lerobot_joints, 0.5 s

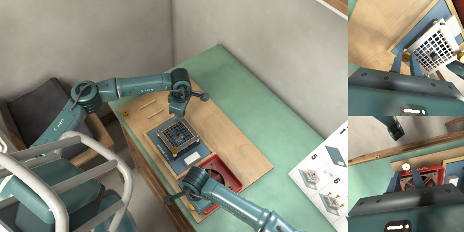R joints 90 51 -96 136 -94 86 -69, 303 -159 874, 0 0 -100, 42 91 0, 31. L joints 93 10 -92 60 -87 89 -32, 565 40 910, 1 -1 -100, -99 -13 -1, 22. Torso joints 330. Base. Camera 39 -272 1854, 45 30 -84, 51 -86 -3
{"right_j1.pos": 90.2, "right_j2.pos": 50.6, "right_j3.pos": -95.7, "right_j4.pos": 136.4, "right_j5.pos": -93.8, "right_j6.pos": 86.2, "right_j7.pos": -69.3, "right_grip.pos": 28, "left_j1.pos": 92.5, "left_j2.pos": 9.5, "left_j3.pos": -92.2, "left_j4.pos": 60.3, "left_j5.pos": -87.0, "left_j6.pos": 89.2, "left_j7.pos": -31.8, "left_grip.pos": 20, "t1.pos": 330.5, "forward.pos": 0.0, "left.pos": 0.0, "turn_left.pos": 0.0}

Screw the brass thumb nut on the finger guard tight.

{"right_j1.pos": 90.2, "right_j2.pos": 50.6, "right_j3.pos": -95.7, "right_j4.pos": 136.4, "right_j5.pos": -93.8, "right_j6.pos": 86.2, "right_j7.pos": -69.3, "right_grip.pos": 28, "left_j1.pos": 92.0, "left_j2.pos": 9.4, "left_j3.pos": -91.1, "left_j4.pos": 60.0, "left_j5.pos": -87.8, "left_j6.pos": 89.8, "left_j7.pos": -100.9, "left_grip.pos": 16, "t1.pos": 330.5, "forward.pos": -0.2, "left.pos": 0.0, "turn_left.pos": 0.0}
